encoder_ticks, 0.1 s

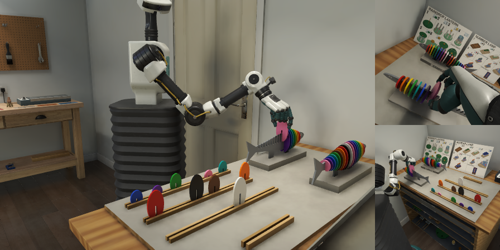R joints 35 -8 89 -27 -86 43, 602 -225 166, 17 13 -98, 72 -69 4, 32, tips 15 15 124, 15 79 125, 6 45 63, -10 43 56, -22 41 51. Torso joints 414. Base. Camera 351 -1474 439, -12 97 -22, 99 12 -1
2444,1954,3057,1746,1068,2536,32,15,15,124,15,79,125,6,45,63,-10,43,56,-22,41,51,414,0,0,2048

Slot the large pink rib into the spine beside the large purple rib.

2439,1955,3053,1747,1077,2541,16,16,27,123,16,67,123,6,44,63,-10,43,56,-21,41,51,414,0,0,2048
